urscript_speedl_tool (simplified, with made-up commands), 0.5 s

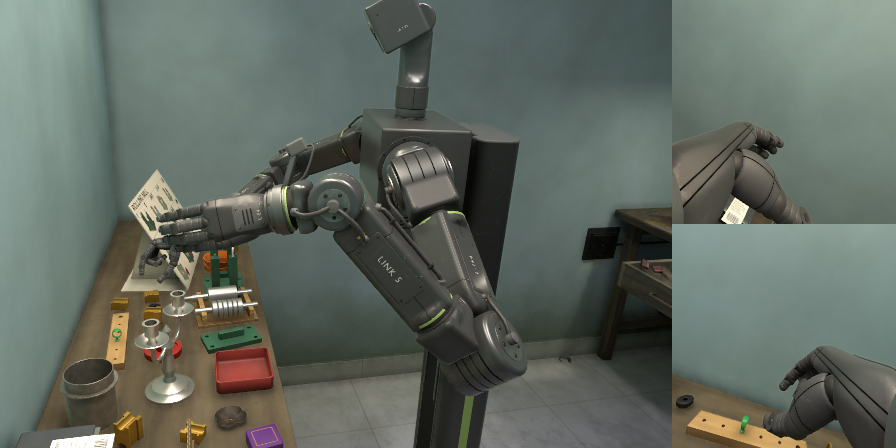R -390 534 1127, -33 79 -52, -90 -43 -8, 18, tips 13 18 105, 12 61 106, 6 36 62, -8 33 55, -18 33 50. L -180 246 716, -69 31 65, 69 -1 73, 81, tips 13 10 103, 18 -89 104, 3 -90 105, -11 -90 102, -24 -88 86. Base. Camera 689, 2 33 94, 100 -5 0

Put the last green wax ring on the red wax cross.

right: speedl(in_tool([0.004, 0.042, 0.129, 0.30, -0.46, -0.13]), a=5)
right: rq_move(199)
right: set_thumb([0.000, 0.000, 0.000])
right: set_index([0.000, 0.000, 0.000])
right: set_middle([0.000, 0.000, 0.000])
right: set_ring([0.000, 0.000, 0.000])
right: set_little([0.000, 0.000, 0.000])
left: speedl(in_tool([-0.001, -0.001, 0.000, 0.00, 0.00, 0.00]), a=5)
left: rq_move(0)
left: set_thumb([0.000, 0.000, 0.000])
left: set_index([0.000, 0.000, 0.000])
left: set_middle([0.000, 0.000, 0.000])
left: set_ring([0.000, 0.000, 0.000])
left: set_little([0.000, 0.000, 0.000])
set_base([0.000, 0.000, 0.000])
